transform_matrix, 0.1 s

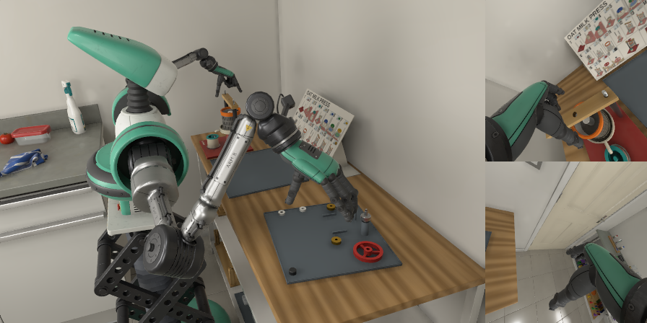R 334 -561 395, -1 0 -100, 77 -64 0, 96, tips 15 -12 123, 21 106 124, 4 106 125, -13 107 122, -28 104 102. L 450 649 276, 3 1 -100, -100 0 -3, 71, tips 15 12 123, 16 -105 124, 6 -43 78, -10 -40 66, -21 -39 59. Base. Camera 50 -1147 816, 21 87 -44, 96 -27 -8
right matrix: 0.640 0.768 -0.007 0.334 0.768 -0.640 -0.001 -0.561 -0.006 -0.005 -1.000 0.395; gripper: 0.096; thumb: 0.015 -0.012 0.123; index: 0.021 0.106 0.124; middle: 0.004 0.106 0.125; ring: -0.013 0.107 0.122; little: -0.028 0.104 0.102
left matrix: -0.002 -1.000 0.031 0.450 -1.000 0.003 0.014 0.649 -0.014 -0.031 -0.999 0.276; gripper: 0.071; thumb: 0.015 0.012 0.123; index: 0.016 -0.105 0.124; middle: 0.006 -0.043 0.078; ring: -0.010 -0.040 0.066; little: -0.021 -0.039 0.059
base: 0.000 0.000 0.000

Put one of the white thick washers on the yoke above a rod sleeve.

right matrix: 0.640 0.768 -0.007 0.334 0.768 -0.640 -0.001 -0.561 -0.005 -0.005 -1.000 0.395
left thumb: 0.016 0.012 0.123; index: 0.016 -0.106 0.124; middle: 0.006 -0.043 0.075; ring: -0.010 -0.040 0.065
